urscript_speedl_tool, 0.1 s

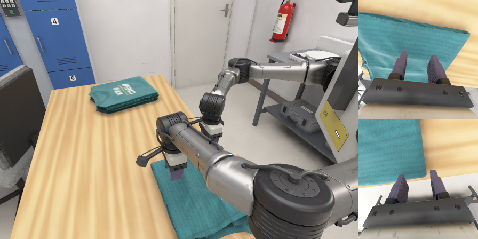R 122 549 621, 0 100 0, -36 0 93, 48. L -15 514 442, 0 100 0, -35 0 94, 44. Base. Camera 622, 0 58 81, 100 0 0

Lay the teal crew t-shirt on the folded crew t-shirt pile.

speedl(in_tool([0.000, 0.000, 0.000, 0.00, 0.00, 0.00]), a=5) # right
rq_move(125) # right
speedl(in_tool([0.030, 0.161, 0.027, 0.00, 0.00, 0.00]), a=5) # left
rq_move(136) # left
set_base([0.000, 0.000, 0.00])
